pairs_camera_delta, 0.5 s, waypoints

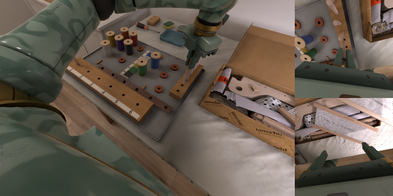R 584 79 117, 0 54 84, 81 50 -32, 110. L 161 -128 439, -2 53 85, 41 78 -48, 11. Base. Head 36 57. Camera 464, 0 -54 -84

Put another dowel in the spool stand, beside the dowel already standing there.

R: position x=-1 y=+0 z=-1 | L: position x=-90 y=-33 z=-14 rotation rx=+0.1 ry=-0.2 rz=-0.2 grip=-11 | base forward=+0 left=+0 turn_left=+0.0
